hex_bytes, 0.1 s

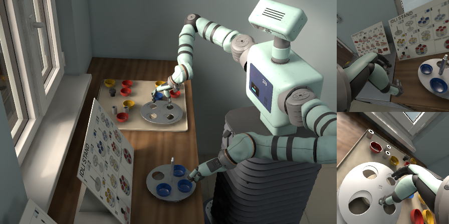R 16 995 1471, 0 100 -7, -91 3 42, 66, tips 13 0 105, 17 79 106, 3 79 105. L 141 867 855, -20 93 31, 87 2 50, 27, tips 14 -12 90, 13 -66 91, 5 -36 62. Base. Camera 1070, 3 58 81, 100 -5 0

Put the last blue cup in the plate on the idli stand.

7178BB7F37F37DF8902CB800800800800800800800800800800800800800800800AAD800800800800800800800800800800800800
